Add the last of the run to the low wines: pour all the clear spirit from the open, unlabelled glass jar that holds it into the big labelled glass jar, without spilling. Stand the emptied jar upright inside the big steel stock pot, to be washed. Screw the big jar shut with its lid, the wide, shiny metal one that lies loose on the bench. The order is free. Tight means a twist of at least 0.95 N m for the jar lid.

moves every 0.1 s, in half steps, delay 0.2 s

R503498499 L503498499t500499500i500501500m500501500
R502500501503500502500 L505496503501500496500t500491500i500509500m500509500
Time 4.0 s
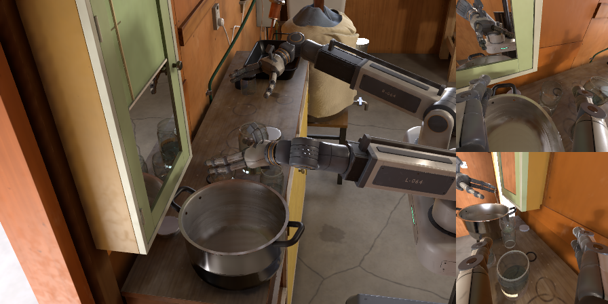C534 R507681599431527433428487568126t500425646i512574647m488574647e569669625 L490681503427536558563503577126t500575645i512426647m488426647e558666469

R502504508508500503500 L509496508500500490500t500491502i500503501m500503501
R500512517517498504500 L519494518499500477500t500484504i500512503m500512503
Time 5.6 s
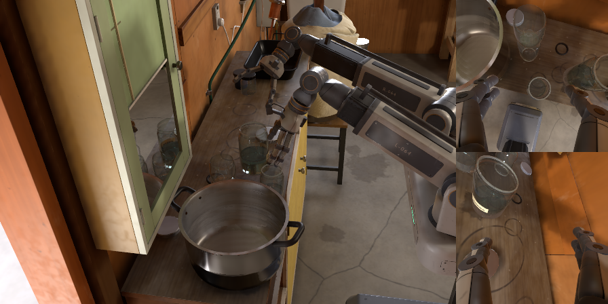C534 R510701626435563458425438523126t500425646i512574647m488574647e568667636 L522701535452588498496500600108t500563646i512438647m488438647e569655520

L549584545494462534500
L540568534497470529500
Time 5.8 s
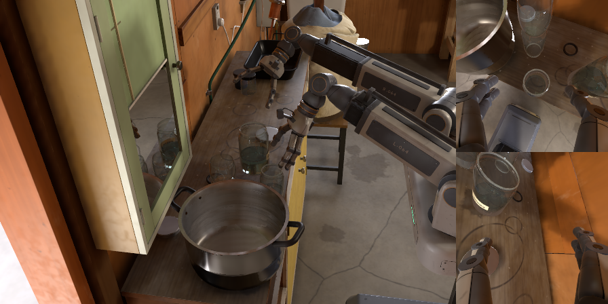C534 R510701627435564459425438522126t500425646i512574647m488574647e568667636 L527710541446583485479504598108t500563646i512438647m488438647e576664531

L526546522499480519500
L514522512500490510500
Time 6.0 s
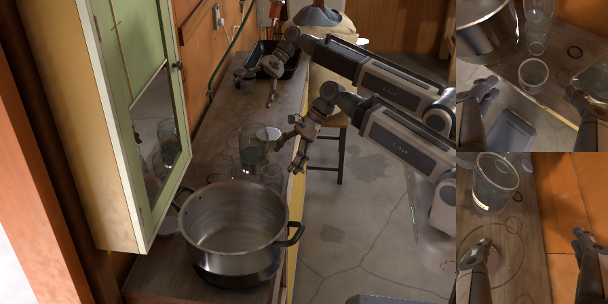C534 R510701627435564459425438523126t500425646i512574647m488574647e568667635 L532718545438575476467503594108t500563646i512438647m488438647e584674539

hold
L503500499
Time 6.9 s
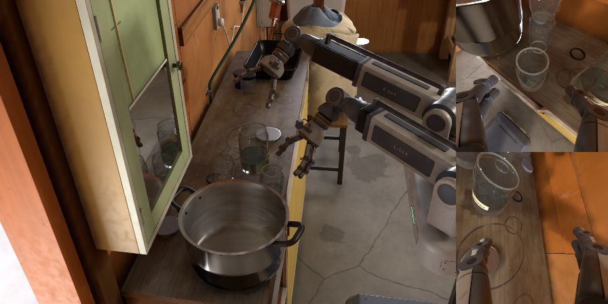C534 R510701627435564459425438523126t500425646i512574647m488574647e568667635 L534723547435571472461500592108t500563646i512438647m488438647e588682544

hold
hold
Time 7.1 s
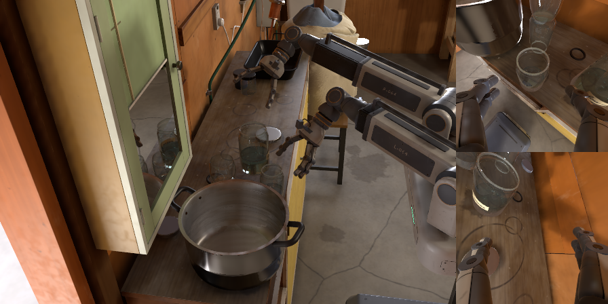C534 R510701626435564459425438523126t500425646i512574647m488574647e568667635 L535722547435571472461500592108t500563646i512438647m488438647e588682544

R501498498
L499498497t500496500i500504500m500504500
L496502495
L488508492t500496500i500504500m500504500
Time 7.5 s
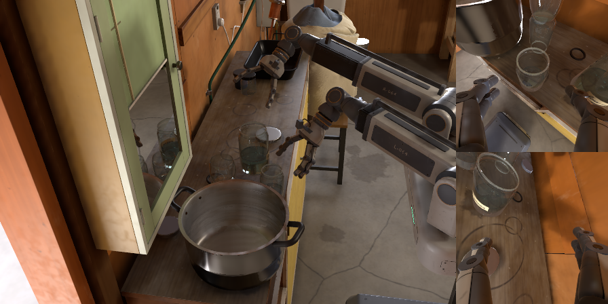C534 R510701626435564459425438523126t500425646i512574647m488574647e568667635 L534722547435571472461500592108t500563646i512438647m488438647e588682544

L479520488t500497501
L470528484t500489501i500509501m500509501
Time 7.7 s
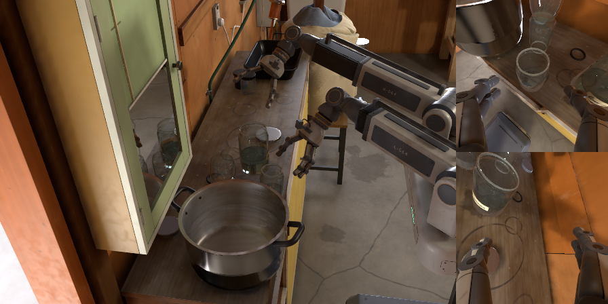C534 R510701626435564459425438523126t500425646i512574647m488574647e568667635 L534723547435571472461500592103t500560646i512441647m488441647e588682544

L462536481502500501500t500499500i500502500m500502500
L459538482t500493500i500508500m500508500
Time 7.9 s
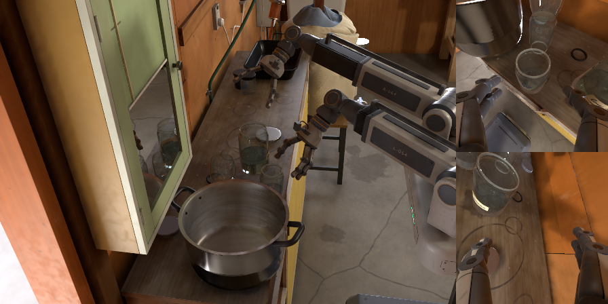C534 R510701626435564459425438523126t500425646i512574647m488574647e568667635 L532725546435571472461500592100t500559646i512442647m488442647e587683543

L462538481t500502499i500502499m500502499
L465532484t500493499i500510499m500510499
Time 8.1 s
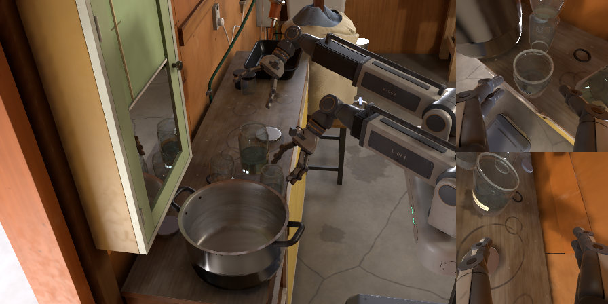C534 R510701626435564459425438523126t500425646i512574647m488574647e568667635 L528728544435571472461500592090t500553646i512446647m488446647e583686542

L476522486t500492500i500511500m500511500
L486512493t500491500i500512500m500512500
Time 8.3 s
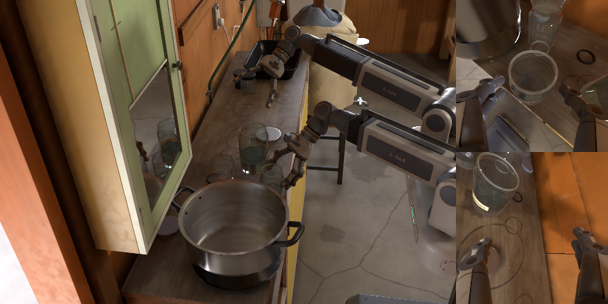C534 R510701626435564459425438523126t500425646i512574647m488574647e568667635 L524732543435571472461500592086t500552646i512449647m488449647e580689541

L493504496t500493500i500500501m500512500
Lt500502500i500502500m500503500
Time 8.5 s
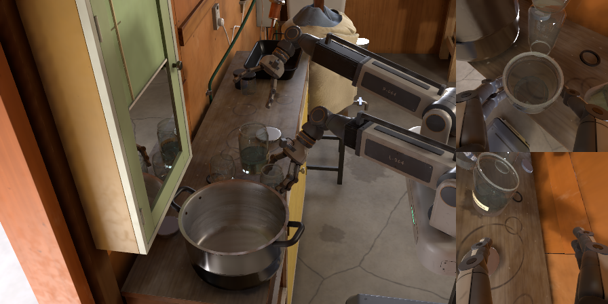C534 R510701626435564459425438523126t500425646i512574647m488574647e568667635 L521735541435571472461500592076t500548646i512455646m488455646e578692540

Lt500487499i500513499m500512499
L501500498t500472495i500524496m500522496
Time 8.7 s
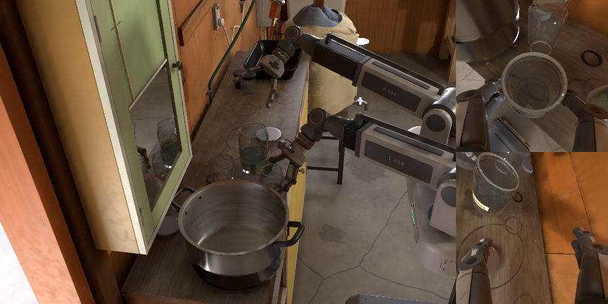C534 R510701626435564459425438523126t500425646i512574647m488574647e568667635 L520736541435571472461500592071t500546646i512457647m488458647e577692540

Lt500466492i500527494m500527494
Lm500527495
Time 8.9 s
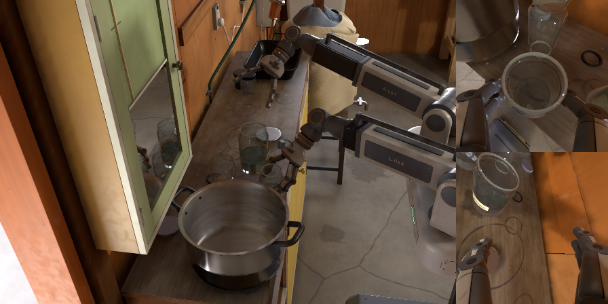C534 R510701626435564459425438523126t500425646i512574647m488574647e568667635 L520736541435571472461500592070t500546646i512459647m488459647e577692540

Lt500464490i500530493m500531493
hold
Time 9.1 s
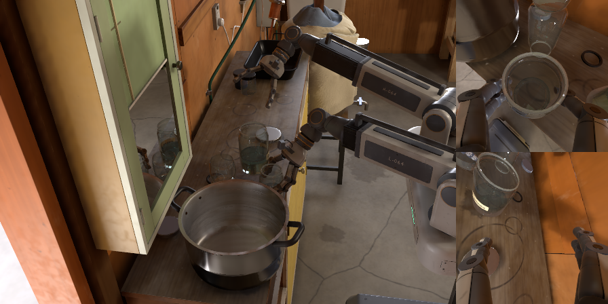C534 R510701626435564459425438523126t500425646i512574647m488574647e568667635 L520736541435571472461500592067t500544645i512460647m488460646e577692540

Lt500464491
hold
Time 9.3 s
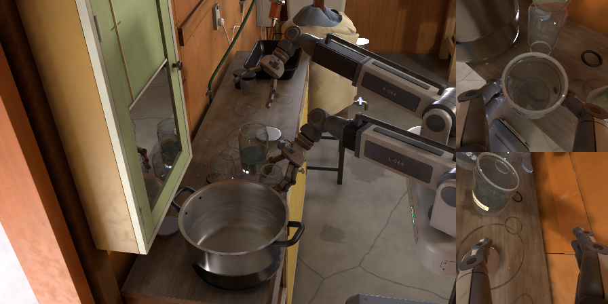C534 R510701626435564459425438523126t500425646i512574647m488574647e568667635 L520736541435571472461500592067t500544645i512460647m488460646e577692540

hold
L503492499
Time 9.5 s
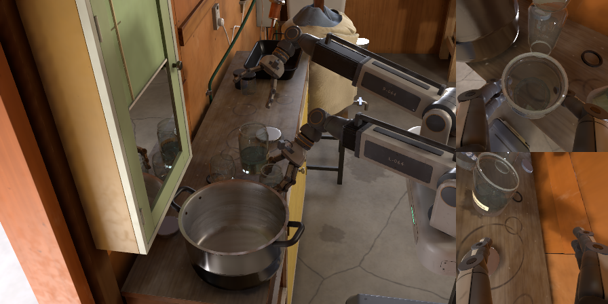C534 R510701626435564459425438523126t500425646i512574647m488574647e568667635 L520736541435571472461500592067t500544645i512460647m488460646e577692540

L503482499
L503462499
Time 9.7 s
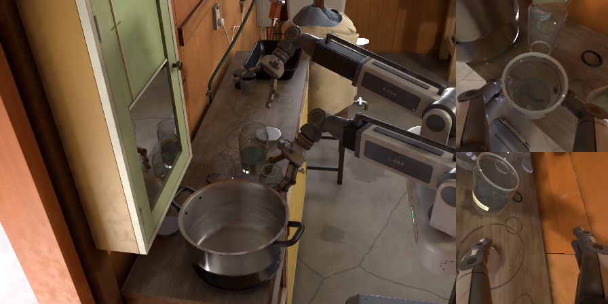C534 R510701626435564459425438523126t500425646i512574647m488574647e568667635 L520736541435571472461500592067t500544645i512460647m488460646e577692540

L503438499
L515420517499508502500
